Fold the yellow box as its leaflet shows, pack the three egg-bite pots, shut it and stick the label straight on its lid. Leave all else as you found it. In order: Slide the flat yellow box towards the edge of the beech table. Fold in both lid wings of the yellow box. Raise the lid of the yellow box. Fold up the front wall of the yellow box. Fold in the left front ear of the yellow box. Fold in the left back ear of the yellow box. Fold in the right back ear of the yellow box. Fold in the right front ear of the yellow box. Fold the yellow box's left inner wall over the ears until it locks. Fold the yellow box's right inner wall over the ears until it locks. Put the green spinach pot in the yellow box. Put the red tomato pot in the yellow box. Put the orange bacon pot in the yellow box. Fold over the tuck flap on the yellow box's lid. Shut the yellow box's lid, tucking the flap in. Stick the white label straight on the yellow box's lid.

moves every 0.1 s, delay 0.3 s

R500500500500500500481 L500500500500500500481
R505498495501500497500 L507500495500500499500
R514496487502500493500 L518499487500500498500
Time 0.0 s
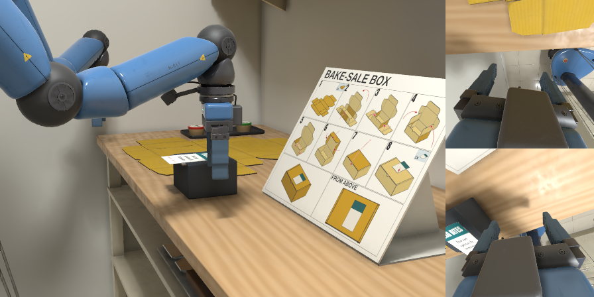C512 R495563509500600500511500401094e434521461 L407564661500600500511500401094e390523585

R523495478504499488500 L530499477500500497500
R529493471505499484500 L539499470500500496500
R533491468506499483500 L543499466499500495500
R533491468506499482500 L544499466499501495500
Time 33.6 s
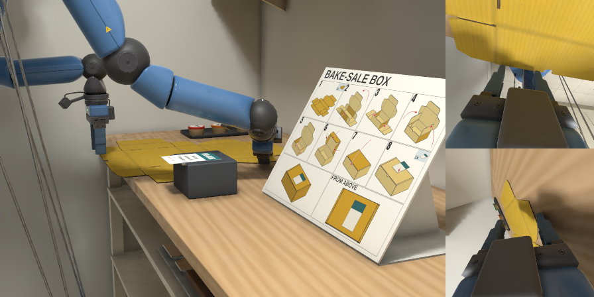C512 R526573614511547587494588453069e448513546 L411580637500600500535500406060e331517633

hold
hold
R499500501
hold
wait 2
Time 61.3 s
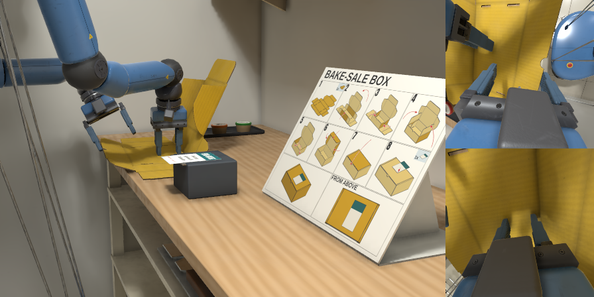C512 R459582642496598518596499528045e423517563 L424572645545586478412540474094e333515615

L529489515
L531493516
L532501515
L533508514
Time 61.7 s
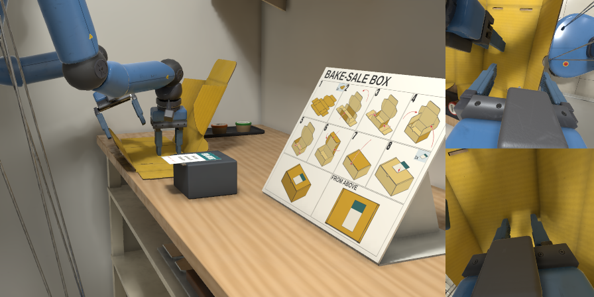C512 R459582642495598518596500528045e423517563 L431566648540588476410534473094e340519620

L530517512
L525522510
L517522508
L512520506
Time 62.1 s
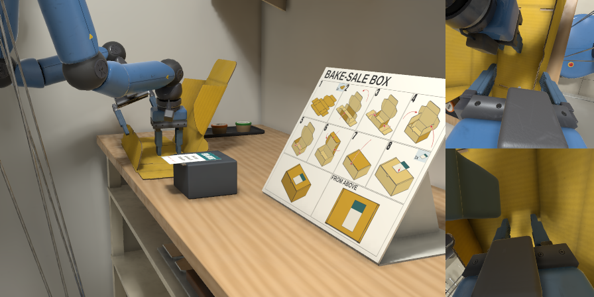C512 R459582642495598518596500528045e423517563 L445567653540588476410533473094e354522629

L511519506
hold
hold
hold
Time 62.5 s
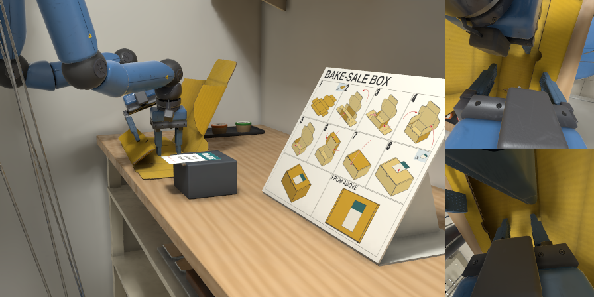C512 R459582642496598519596499528045e424517563 L449571654538589475409531473094e358522632

hold
hold
hold
hold
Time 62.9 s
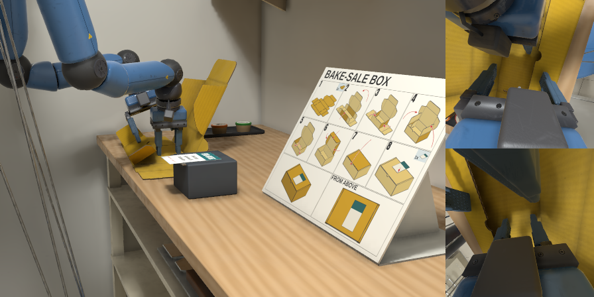C512 R459582642495598519596499528044e424517563 L450572654537590475409530472094e359522632

hold
hold
hold
hold
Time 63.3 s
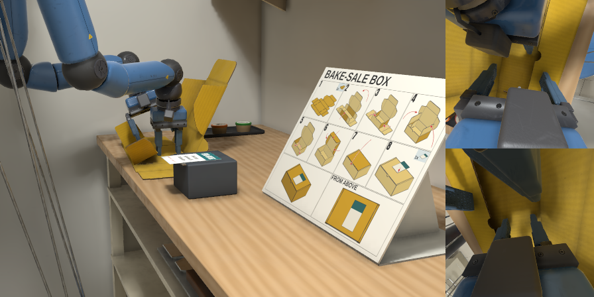C512 R459582642495598518596500528044e423517563 L450573655538589475409531473094e358522632

hold
hold
hold
L500495501501501498500
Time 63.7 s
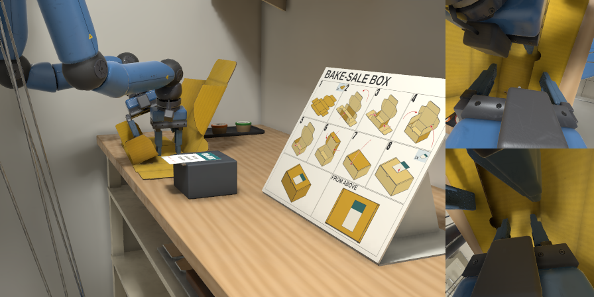C512 R459582642495598518596500528044e423517563 L450574655539589476409532473094e358522632

L495485499501502498500
L484480496
L473479495500501499500
L468481501
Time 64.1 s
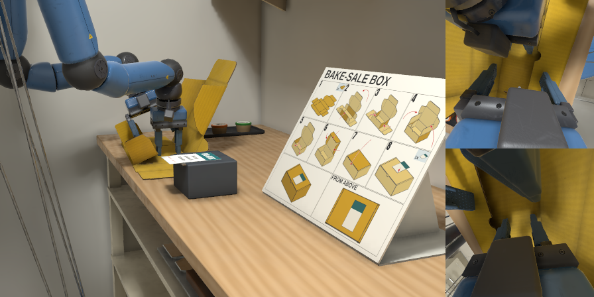C512 R459582642495598518596500528044e423517563 L450572654539589476409532473094e357522632

L468485510501500500460
L470493518506498504460
L473500522512496508460
L475503524515495510460
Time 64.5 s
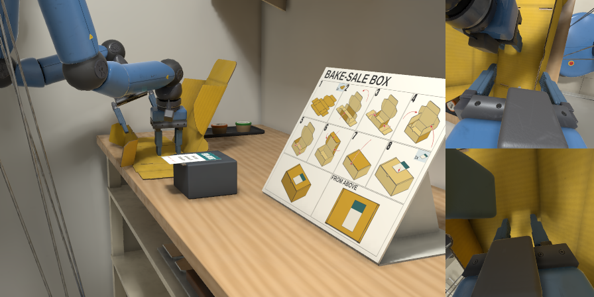C512 R459582642495598518596500528044e423517563 L439563653540589476409534475094e349521626

L476505525516495509473
L473505529515495507500
L471507530512495505500
L482519521507497503500
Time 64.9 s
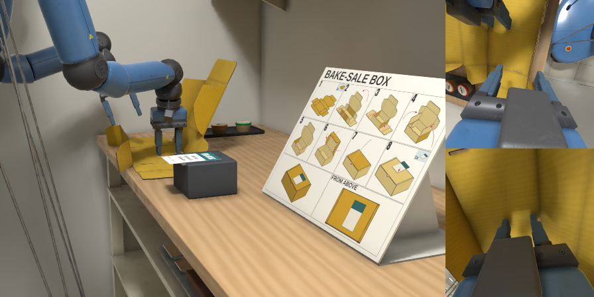C512 R459582642495598518596500528044e423517563 L426561661532594492408529475063e344520621

L498531510
L513525512
L523513519
L530505521
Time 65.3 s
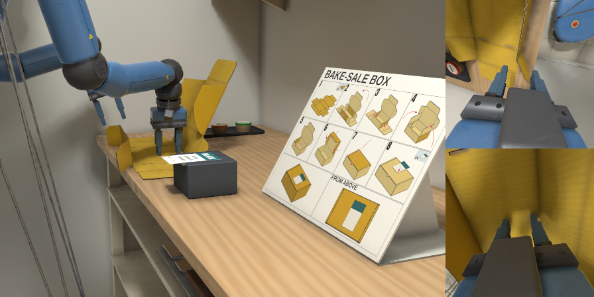C512 R459582642495598518596500528044e423517563 L416565671526596510407527474050e340518616

L534503517
L536504506497501499500
L535506495494502498500
L529507486489503496500
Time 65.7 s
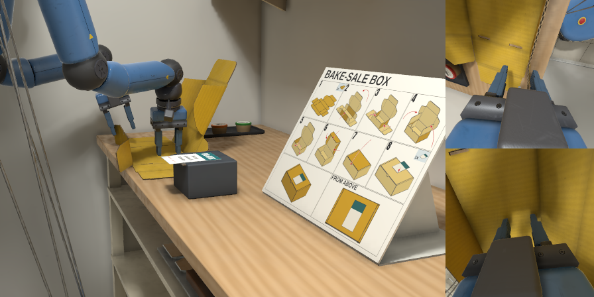C512 R459582642495598518596500528044e423517563 L424572677525596511407527474050e347520622

L524508479484504494500
L514509473485504495500
L504509469488503496500
L493511468492502497500
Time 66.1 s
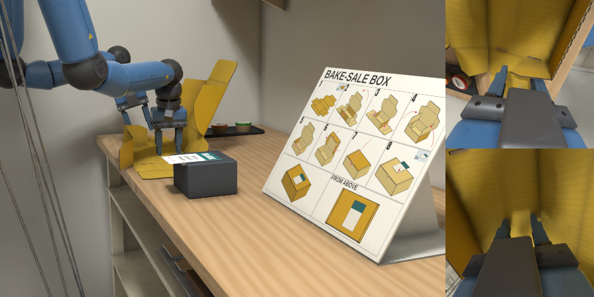C512 R459582642495598518596499528044e423517563 L437574676527596501407527475050e356522630

L487510473495501499500
L498495487
L513480500
L520471506
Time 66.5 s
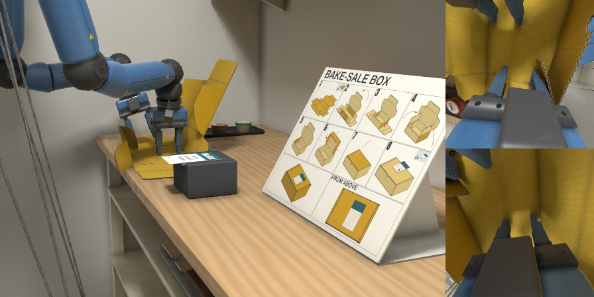C512 R459583642495598518596500528044e423517563 L439578662532593483407528475050e354522629

L521471511500500500500
L522484522503499500500
L523498534506498499500
L523504539508497499500
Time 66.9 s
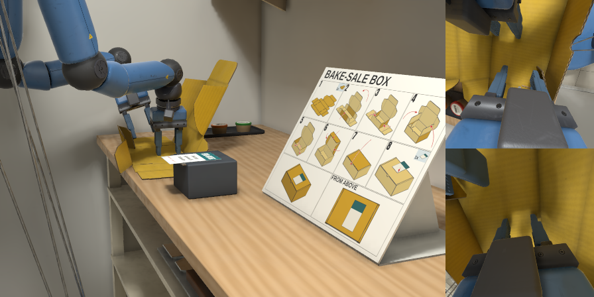C512 R459582642495598518596500528045e423517563 L442570659532593481407527475050e355522630

L523505541509497499500
L524503539510497498500
L526501537510497498500
L527501531511496500500
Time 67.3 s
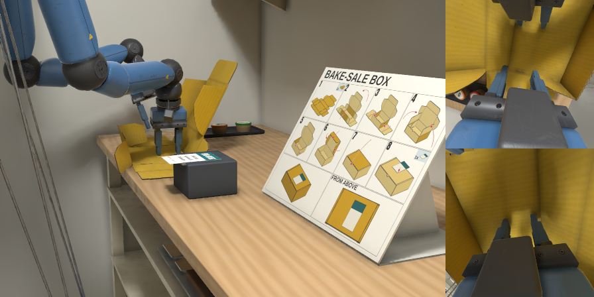C512 R459582642495598518596500528045e423517563 L451566671534593489408531474050e365523636

L525503525512495501500
L516516515508497501500
L504528506503499501500
L490525505
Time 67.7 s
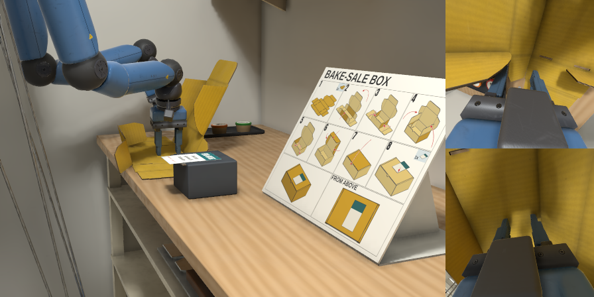C512 R459582642495598518596500528045e423517563 L463567687536593508410537475050e376521642

L479515506499500502500
L472507504499500504500
L467506499498500505500
L468507490497500505500
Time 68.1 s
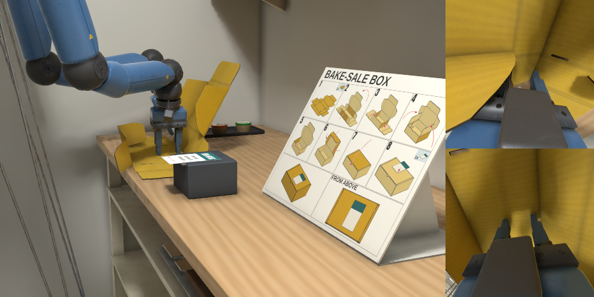C512 R459582642495598518596500528045e423517563 L463575690535593513410537475050e375521642

L473510482496500505494
L481511474493502504500
L489511470490503503483
L499506471487504500500
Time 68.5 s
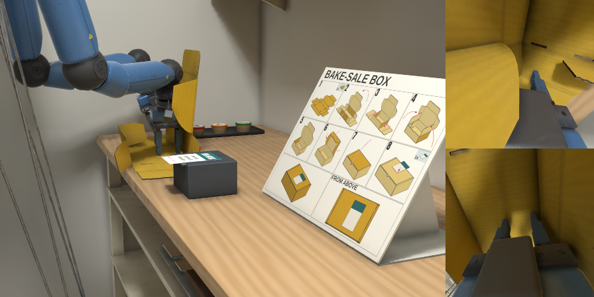C512 R459582642495598518596500528045e423517563 L451574689532594511409534475051e368522638

L506505473485504497500
L514507474488504494500
L521509476492504492500
L527511482495502494500
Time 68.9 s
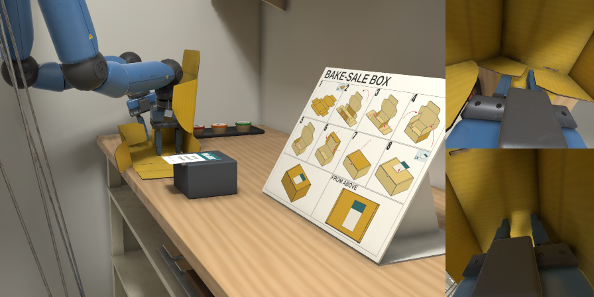C512 R459582642495598518596500528045e423518563 L445578676529596497407528474033e362523634

L528509489497501497500
L515498492
L498485493
L486473495
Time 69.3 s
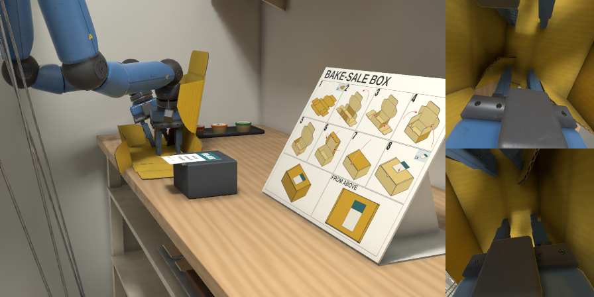C512 R459582642495598518596500528045e423517563 L452580666537591484409533475034e363522635

L484472496
L491482499
L498495502
hold
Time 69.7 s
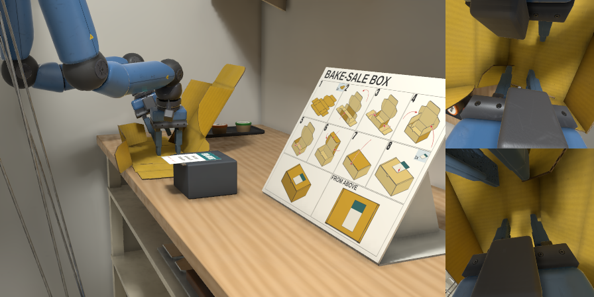C512 R459582642495598518596500528045e423518563 L452574662538591483409533475033e361523633

hold
hold
hold
L502502503
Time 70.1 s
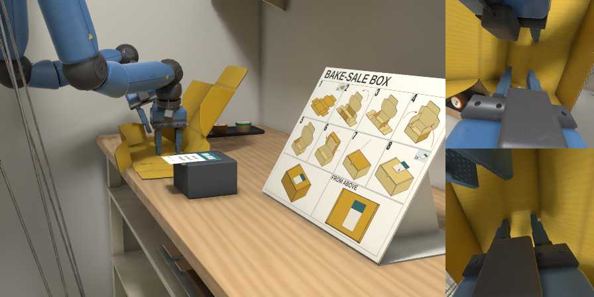C512 R459582642495598518596500528045e423517563 L449569661539591482409534475033e359522632

L503502504
L503502504
hold
hold
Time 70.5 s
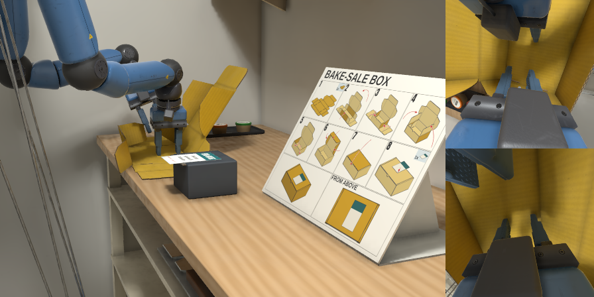C512 R459582642495598518596500528045e423517563 L449569662538591482409534475033e359522632

R498515499 L502503500500500501536
R499507496 L501508493499500506500
R500497492500501500500 L500514485499500512500
R501487489500502500500 L499516480499500515500
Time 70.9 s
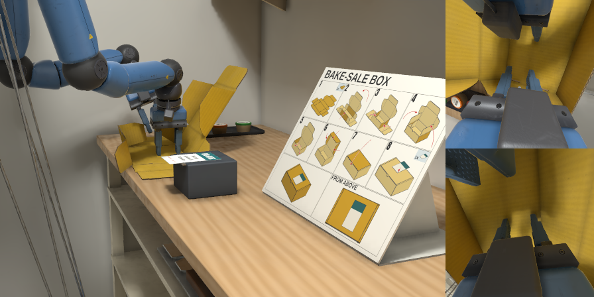C512 R459582642495598518596500528045e423517563 L450569662538591482409534475033e359522632

R504479488501502499504 L498515478499500516500
R513482476501501494500 L497515477498500516500
R523488465500501488500 L497515479498500514500
R525492461499501485500 L498515488499500509500
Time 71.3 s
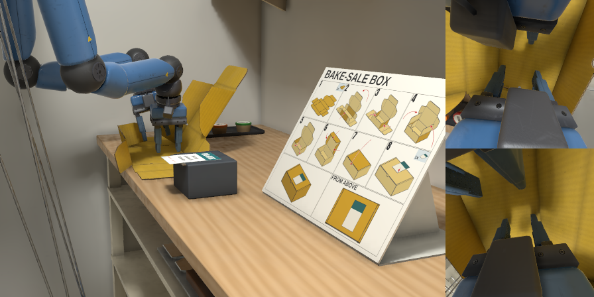C512 R460579640495598518596500527046e422519560 L450575656522596481405516475066e362523634

R525494461499501484500 L500516496
R528492465499502484500 L500516500
R532489470497502485500 L499515501
R539488477493503487500 L499516501
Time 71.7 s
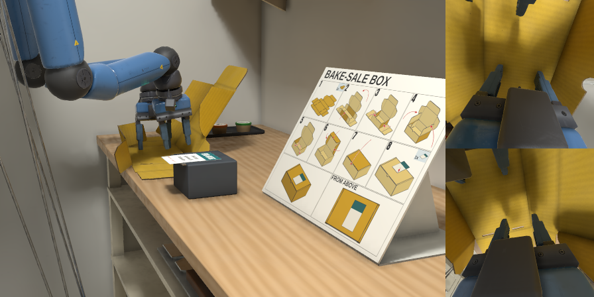C512 R468573624513598518595483525050e417521550 L449582648505598480403499474069e370522637

R542491485491503489500
R529508495494502494500
R510525499
R496524494499500501500
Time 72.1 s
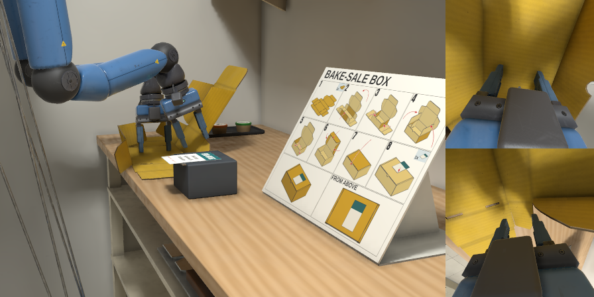C512 R483568611534593511590464524050e413522543 L449582648505598480403500474068e371522637

R488514487499500502500
R480506485499500503500
R471506486498500504500
R468506494499500505500
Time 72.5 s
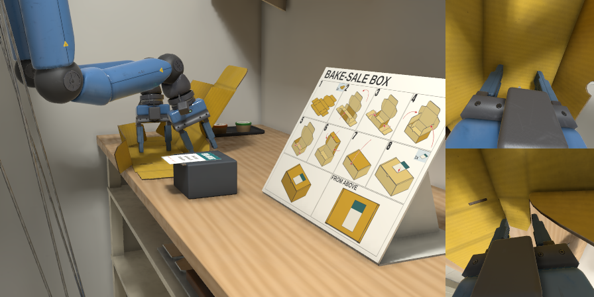C512 R485575608536593507590463524050e414522544 L449582648505598480403500474068e370522637

R467509502499500506495
R470510513502498507500
R473511520505497508486
R481507525509496507500
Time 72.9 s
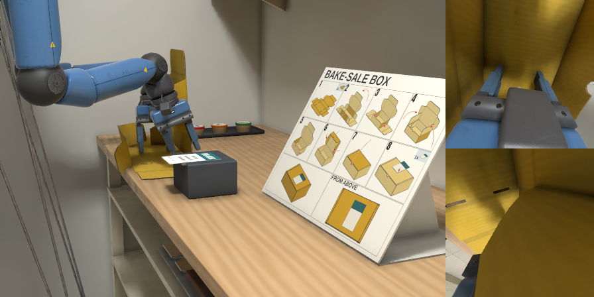C512 R473575603533594507591466524050e408522536 L449583648505598480403500474068e371522637

R487504528512496505495
R495505531512496502500
R502506534511496499500
R511509533509497498500
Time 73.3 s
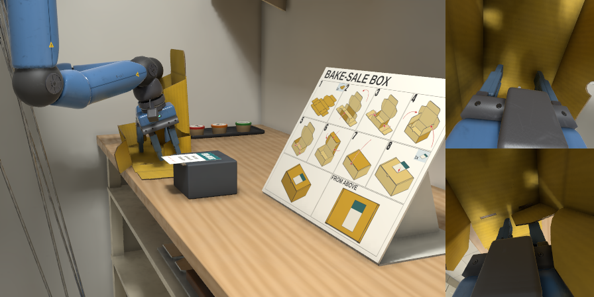C512 R463578612525595519593471525034e406523534 L449583648505598480403500474068e370522637

R514508529506498499500
R504495517
R492483506
R484472498
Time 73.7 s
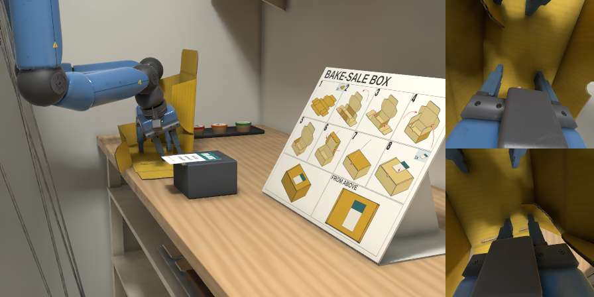C512 R464580624524591533591467524035e408523536 L449582649505598481403500474069e370522637

R482470493499500499516
R477474482495502499500
R471479469490504500500
R469483464487504500500
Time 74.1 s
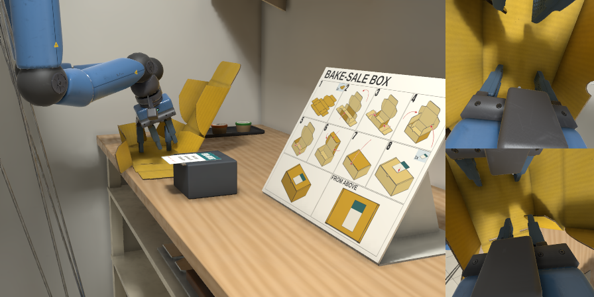C512 R459571626525590535591466524034e408523536 L449583649505598480403500474069e370522637

R468486463486504500500
R467497463486504499500
R468510465486504498500
R482524479491503499500
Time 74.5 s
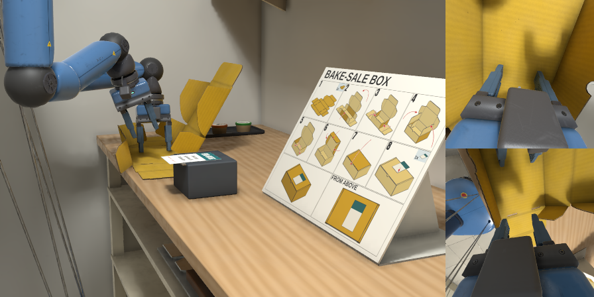C512 R445561612527594521591468524050e405522528 L449583649505598480403500474069e370522637

R496533494
R502524500
hold
hold
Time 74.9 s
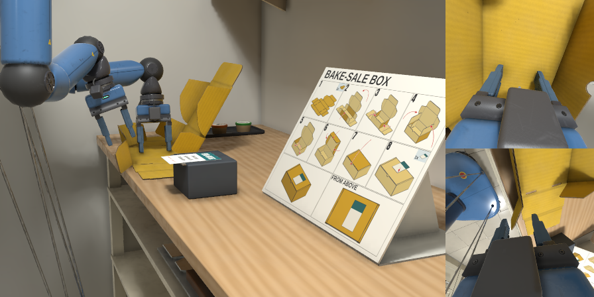C512 R434567600530595505592469525050e406521520 L449583649505598481403500474069e370522637

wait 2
R503501502
R504501504
R504501504
R503501503
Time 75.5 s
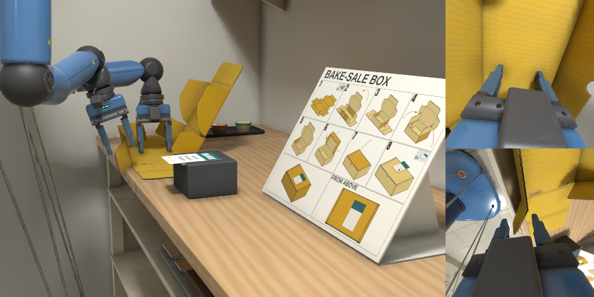C512 R434571600530595505592470525050e406521519 L449583649505598481403500474069e370522637

hold
R502501502
hold
R508502501
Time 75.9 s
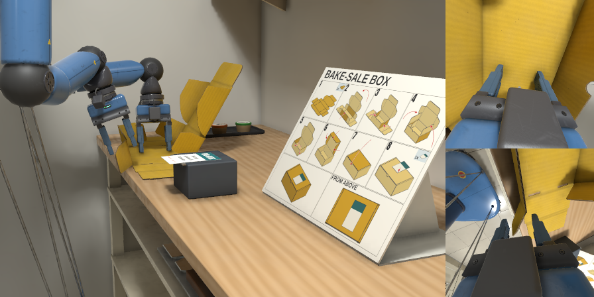C512 R435571601530595505592470525050e406521520 L449583649505598481403500474069e370522637

R521504500
R532505500
R537504502
R536503509501500500500
R532504520503499501500
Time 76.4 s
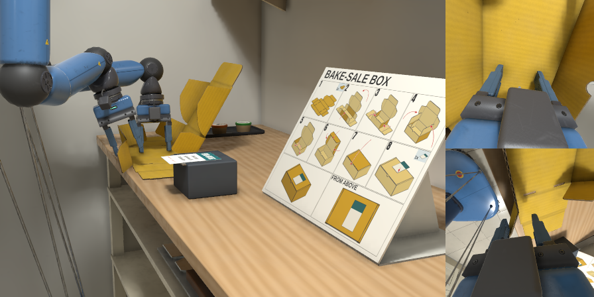C512 R440572600530595505592470525050e405521520 L449583649505598481403500474069e370522637

R524506527507497502500
R514506531513496503500
R502507532515496504500
R492508531514496504500
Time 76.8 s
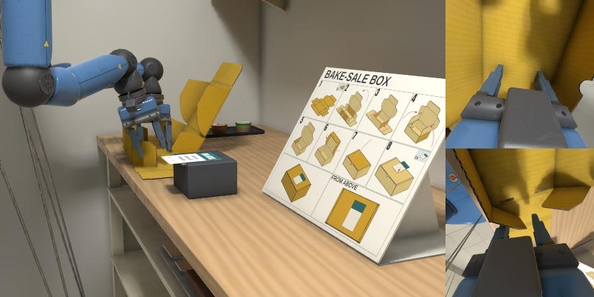C512 R454574605528596509592471525050e404522527 L449583649505598481403500474069e370522637

R485511530511497503500
R478514524506498502500
R481507517503499502500
R498490510
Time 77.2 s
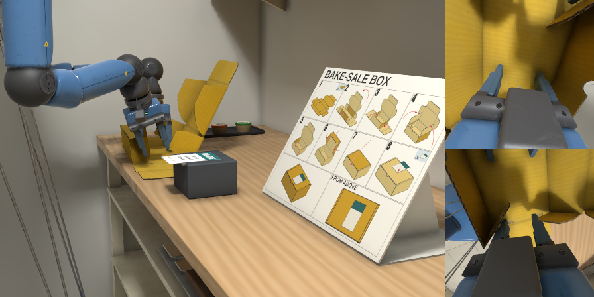C512 R453576617523593530592470524050e405522529 L449583649505598481403500474069e371522637

R512475507
R515470506
R513469505 L498508500
R512468504 L498493500
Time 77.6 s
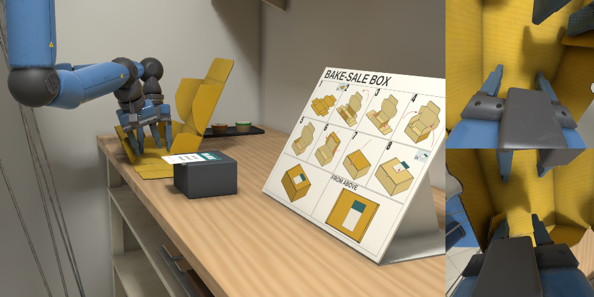C512 R449575624521592534592470524050e406522530 L449583649505598481403500474069e370522637

R502474502497500501515 L499479503499497500460
R479489496491501502500 L501472510499489500460
R461500490486503502500 L499474514498483500460
R456503489485504502500 L499475515498481500500
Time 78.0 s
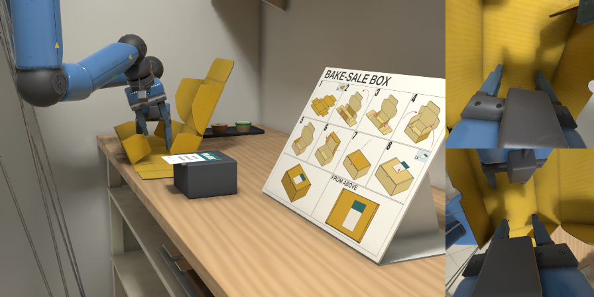C512 R454561625520592534593471524050e407523534 L449580649505598480404499474069e370523637

R461503491486503502500 L500477517499481501460
R472503493488502502500 L500479519499482501460
R484503497492502501500 L499483521499482501500
R493502499 L496488524499482501500
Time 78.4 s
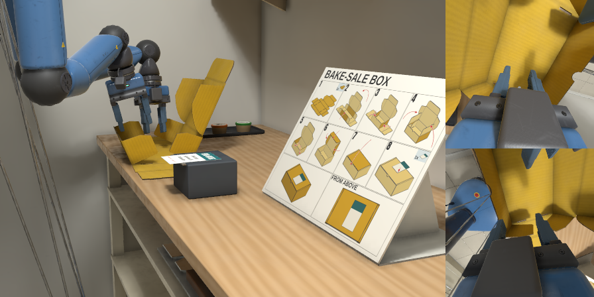C512 R438560622518597514594479525065e409523538 L449568655510597480413498450033e370522637

L492494525499481501500
L489502525498481501500
L488508525499482501500
L488511524499482501500
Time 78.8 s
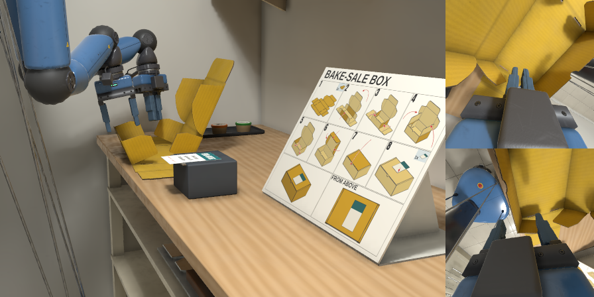C512 R432560621517598505595482525065e409522541 L448562665514597481430496428003e371522639

R500501500 L488512523499481501500
L488512523499481500500
L487513523499482500500
L486513523499482501500
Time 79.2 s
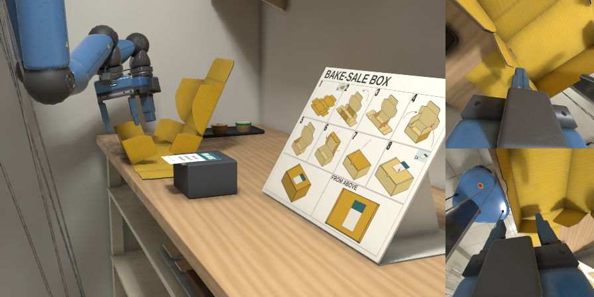C512 R432560620517598505595482525065e409522541 L443565676518597483454493412000e369522639

L487512523499481501500
L487512522499481501500
L486513522499482501500
L486513522499482501500
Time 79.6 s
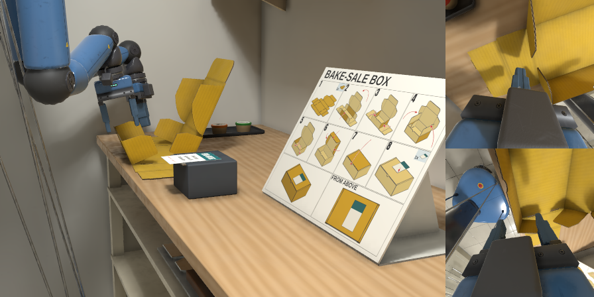C512 R432561620517598505595482525065e409522541 L437570686521597487480491402000e368522639

L486512523499481501500
L486512523499481501500
L487511520500484501500
L490508515500487501500
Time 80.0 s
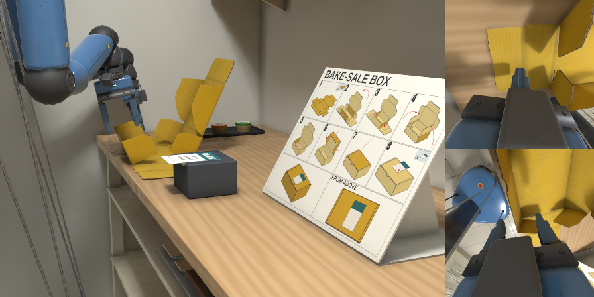C512 R432561620517598505595482525065e409522541 L431577697523597491513488402000e367522640

L494505510500491500500
L497502504
hold
hold
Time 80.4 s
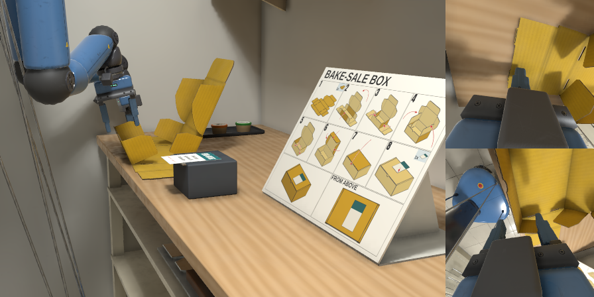C512 R432561621517598505595482525065e409522541 L426580704524597495531488406000e367522641

hold
L500500500
R499500500
R498499499 L499499499
R498499498 L499499498
hold
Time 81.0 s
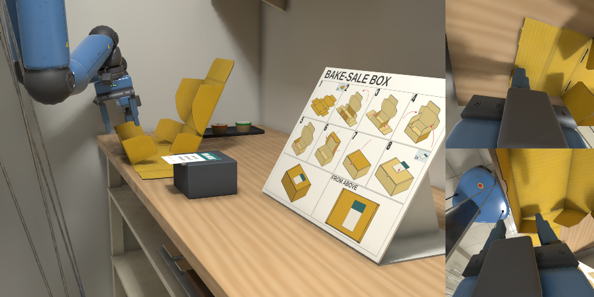C512 R432561620517598505595482525065e409522541 L426581705524597496533488406000e367522641

hold
hold
R502511499499499500495
R504522498499498500486
R504525498
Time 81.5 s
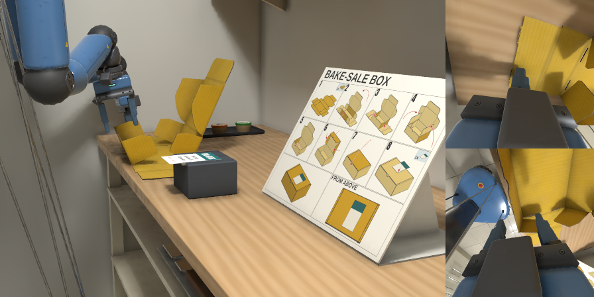C512 R431560620517598505595482525065e409523541 L426580704524597496533488406000e367522640

R504524500500500500481
R503519501
R502514501
R501507500
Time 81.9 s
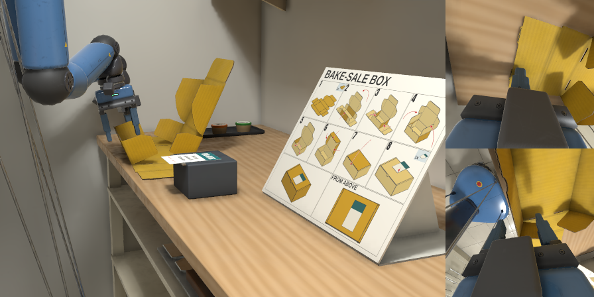C512 R432568620517598504595483527065e409523539 L426581704524597496533488406000e367522640

hold
hold
R500500500500500500460
R500500500500500500460
